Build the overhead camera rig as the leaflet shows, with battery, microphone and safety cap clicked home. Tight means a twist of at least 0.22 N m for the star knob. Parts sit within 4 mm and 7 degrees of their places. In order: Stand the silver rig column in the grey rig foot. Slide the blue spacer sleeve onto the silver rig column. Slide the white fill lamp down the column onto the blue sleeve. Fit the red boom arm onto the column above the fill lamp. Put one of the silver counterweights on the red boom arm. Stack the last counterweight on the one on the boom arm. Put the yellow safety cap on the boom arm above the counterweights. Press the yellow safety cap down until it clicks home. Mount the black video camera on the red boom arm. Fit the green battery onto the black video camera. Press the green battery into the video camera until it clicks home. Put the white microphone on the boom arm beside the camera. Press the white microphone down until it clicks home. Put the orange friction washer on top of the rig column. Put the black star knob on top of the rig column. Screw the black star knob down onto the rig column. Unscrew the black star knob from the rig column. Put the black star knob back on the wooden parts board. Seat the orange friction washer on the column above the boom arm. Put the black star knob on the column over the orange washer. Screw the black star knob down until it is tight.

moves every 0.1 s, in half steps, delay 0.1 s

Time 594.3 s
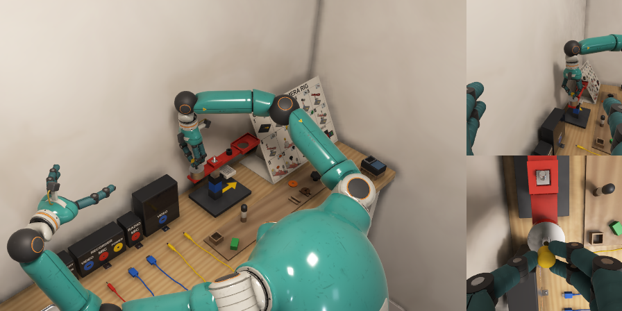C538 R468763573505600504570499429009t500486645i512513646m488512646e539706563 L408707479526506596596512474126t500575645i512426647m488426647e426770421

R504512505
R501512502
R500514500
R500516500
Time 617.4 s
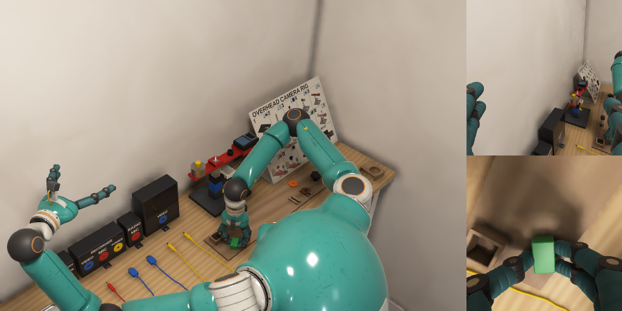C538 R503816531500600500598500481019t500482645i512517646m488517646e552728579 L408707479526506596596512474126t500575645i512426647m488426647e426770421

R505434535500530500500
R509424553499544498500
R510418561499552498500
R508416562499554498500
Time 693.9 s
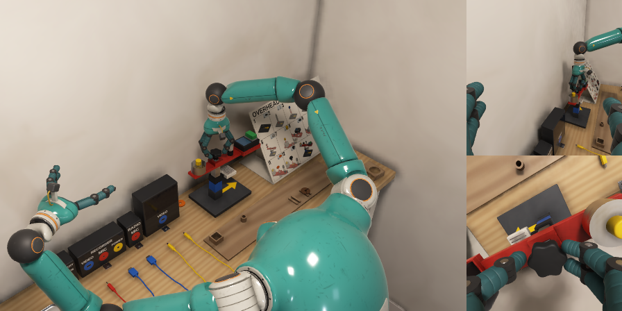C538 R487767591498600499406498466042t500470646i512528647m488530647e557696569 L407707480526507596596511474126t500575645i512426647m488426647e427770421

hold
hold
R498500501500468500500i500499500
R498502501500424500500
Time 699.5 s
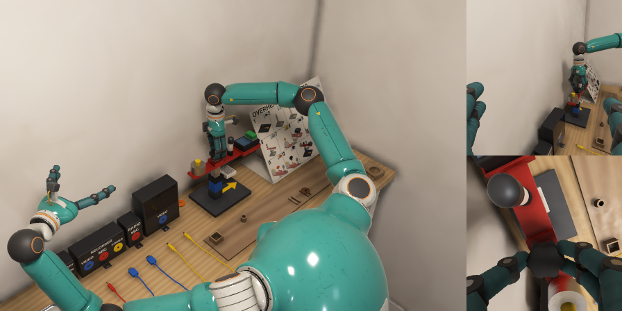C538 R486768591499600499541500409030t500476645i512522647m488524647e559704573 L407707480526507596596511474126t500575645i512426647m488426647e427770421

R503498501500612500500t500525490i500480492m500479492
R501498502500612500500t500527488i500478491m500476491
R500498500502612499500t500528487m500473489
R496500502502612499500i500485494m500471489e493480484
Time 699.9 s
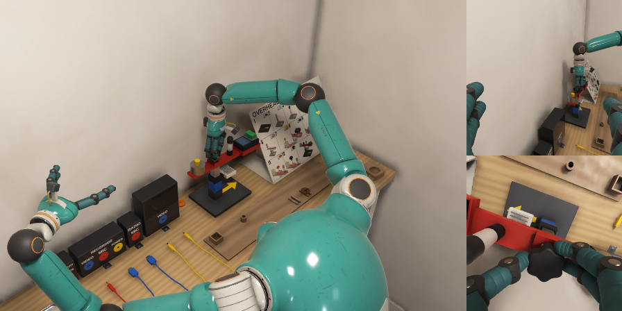C538 R487768590499600499452498412026t500478645i512516645m488526647e558700571 L408707479526506596596511474126t500575645i512426647m488426647e427770421

R494500507502612499500i500491497m500468487
R494500511503580501500t500523490i500499501m500465486
R497502517503538501500t500521490i500495498m500471490
R500504520t500519491i500494497m500470489
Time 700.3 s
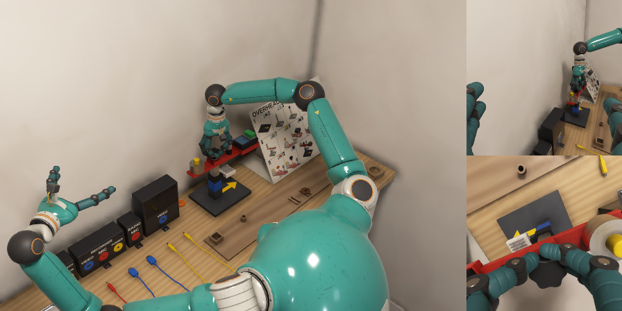C538 R486767588499600499406499466010t500487641i512504641m488526647e557696568 L408707479526506596596511474126t500575645i512426647m488426647e427770421

hold
hold
hold
hold
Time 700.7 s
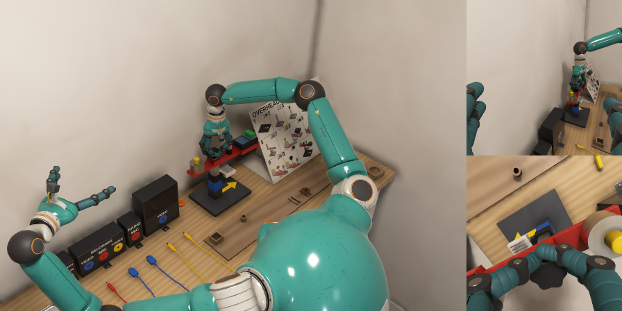C538 R487767588499600498405498470007t500489641i512499639m488526647e557696568 L408707479526506596596511474126t500575645i512426647m488426647e427770421

Rt500510496i500499500m500483496
Rt500501500i500500501m500498500
Rt500499500i500502500m500501500
Rt500498500i500503500m500502500
Rt500497499i500504500m500502499
Rt500494500i500513503m500505499
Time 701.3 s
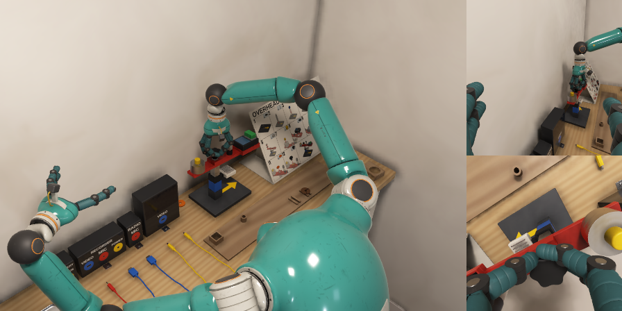C538 R487767588499600499404499471012t500486642i512500639m488529648e557696568 L408707479526506596596511474126t500575645i512426647m488426647e427770421

Rt500484501i500530506m500511498
Rt500481503i500538508
Rt500487502i500544507m500504499
Rt500496501i500540504m500497500
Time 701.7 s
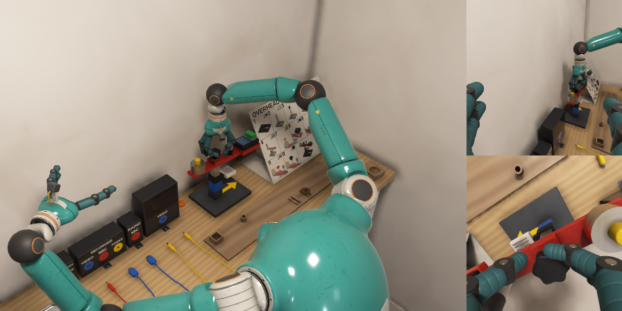C538 R487767589499600499404499471040t500469644i512514641m488539646e557696568 L408707479526506596596512474126t500575645i512426647m488426647e427770421

Ri500510501m500494501
Ri500493500
Ri500487500m500497500
hold
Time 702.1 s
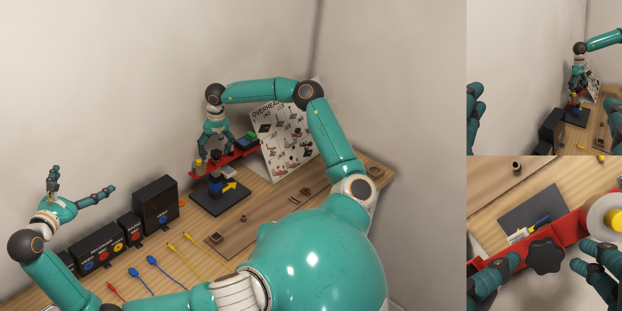C538 R486768591499600499404499471057t500465645i512544646m488535647e557696569 L407707480526506596596511474126t500575645i512426647m488426647e427770421

hold
hold
R500476500
R502450499t500495500i500504500m500505500
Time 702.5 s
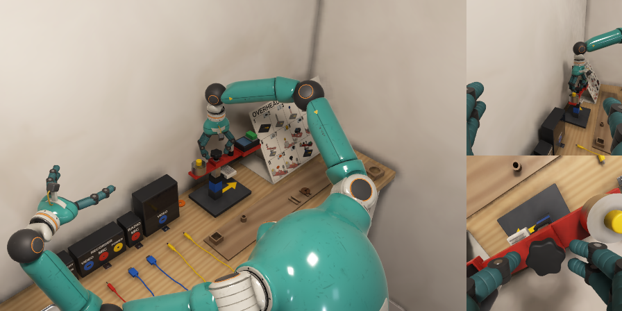C538 R486768591499600499404499471052t500465645i512535646m488534646e557696569 L407707480526507596596511474126t500575645i512426647m488426647e427770421

R505430496503492501500t500487500i500512500m500513500
R509428491504482500500t500482500i500518500m500518500
R518444486511468500500t500486500i500514500
R525468478515454500500
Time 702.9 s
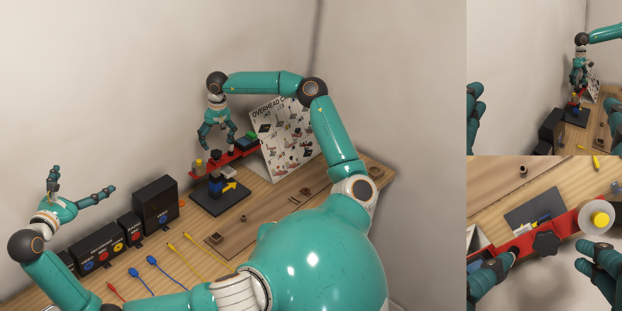C538 R487754590498600501406499465074t500454645i512545646m488545647e559692566 L407707480526506596596511474126t500575645i512426647m488426647e427770421

R530480473516448502500
R530482473516448502500
R531482475515448500500e552476494
R530482473515448500500
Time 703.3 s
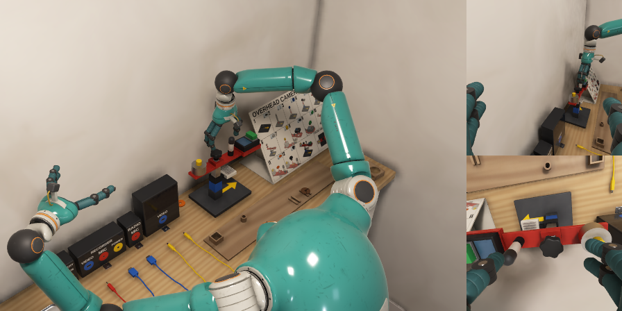C538 R493748585495599513425504434089t500447645i512553646m488552647e570686565 L407707480526506596596511474126t500575645i512426647m488426647e427770421

R530482473516448502500
R531486475515448500500
R529482476515448500500
R531484475515448500500
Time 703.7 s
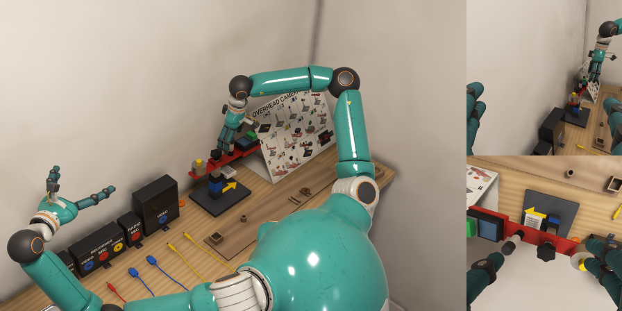C538 R500745579487597522457514411089t500446645i512553646m488552647e582683565 L407708480526507596596511474126t500575645i512426647m488426647e427770421

R530484473516448502500
R530484473516450502500
R529482476513450501500
R528484479513452501500
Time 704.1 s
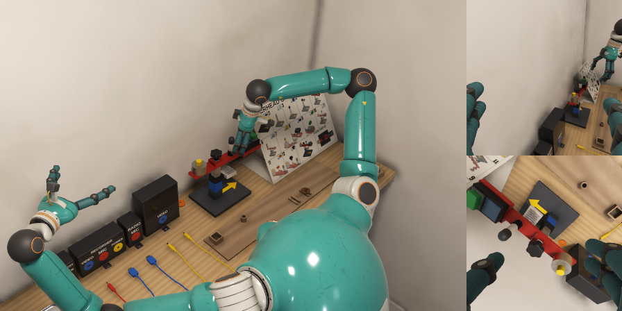C538 R506741574476593527493527404089t500446645i512553646m488552647e594684565 L407707480526506596596511474126t500575645i512426647m488426647e427770421

R520488482511462500500e540508497
R516492486508474499500
R507496492504486500500
hold
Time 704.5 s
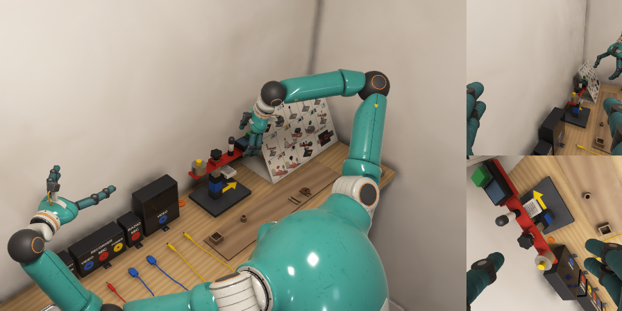C538 R511738570469591527519534408089t500446645i512553646m488552647e603686566 L407708480526507596596511474126t500575645i512426647m488426647e427770421

hold
hold
R493504508497512497500t500510500i500491500m500491500
R482508514491526495500t500514500i500487500m500488500
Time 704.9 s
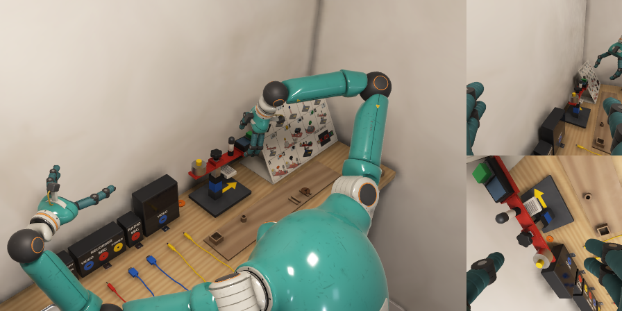C538 R511738570467590527522535409089t500447645i512553646m488552647e604686566 L407707480526507596596511474126t500575645i512426647m488426647e427770421

R472514521489538494500i500487500m500488500
R467516528488546492500i500489500m500489500
R464518532487550491500i500495500m500495500
R464518532485552491500t500503500i500496500m500496500e422488491
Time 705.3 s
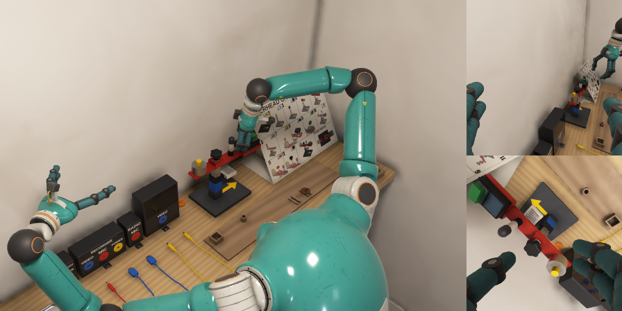C538 R505741575481594527495526404061t500460645i512538646m488538647e593683565 L407707480526507596596511474126t500575645i512426647m488426647e427770421

R463518530484552494500t500501500i500499500m500499500
R464518532485552496500t500508499i500494499m500493499
R464518532486552498500t500503500i500499500m500499500
R466518531485552500500t500510498i500492499m500492499
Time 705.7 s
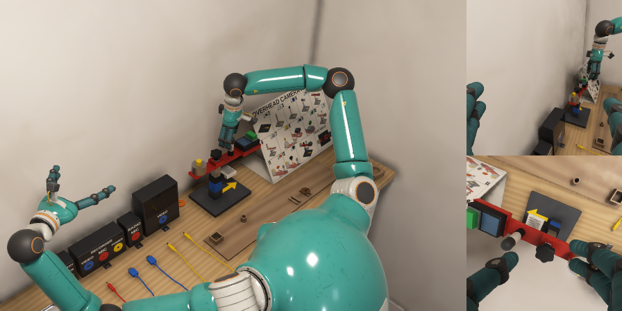C538 R497745581495598519459515410052t500464645i512534646m488534646e576683564 L407707480526507596596511474126t500575645i512426647m488426647e426770421

R466518531483550501500t500499501i500502501m500502501
R466520533483550501500t500497501
R467522530486550502500
R472524526486546504500t500498500
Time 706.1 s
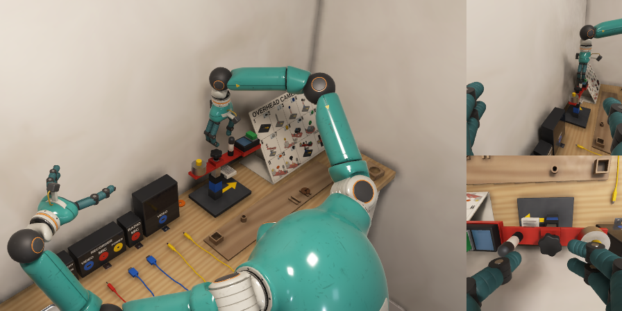C538 R491749587500600508431506428051t500466645i512534647m488533647e563688565 L407707480526507596596511474126t500575645i512426647m488426647e426770421

R483530516488538503500
R494534507492526501500
R499522503496514502500
hold
